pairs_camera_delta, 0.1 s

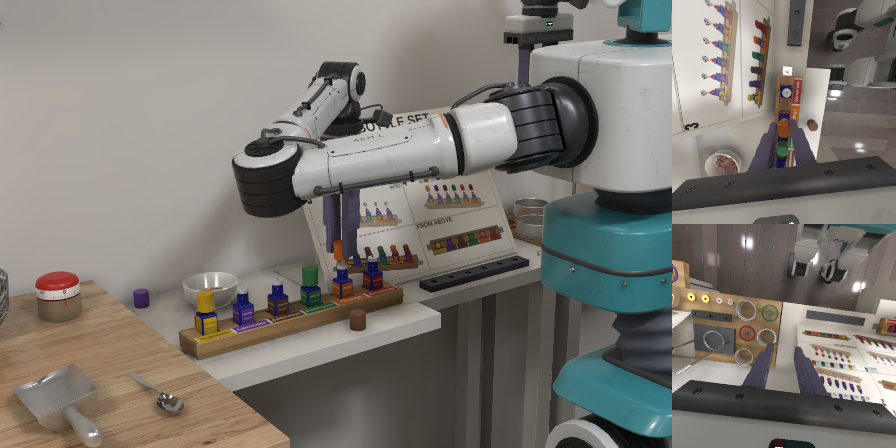R 368 -216 1703, 2 96 29, -84 17 -52, 38. L 9 35 1458, 1 96 29, 72 19 -66, 23. Base. Camera 554, -2 -96 -29

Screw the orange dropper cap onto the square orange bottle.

R: position x=+0 y=+0 z=+0 | L: position x=+0 y=+10 z=+3 rotation rx=+0.0 ry=+0.3 rz=+0.1 grip=-23 | base forward=+0 left=+0 turn_left=+0.0
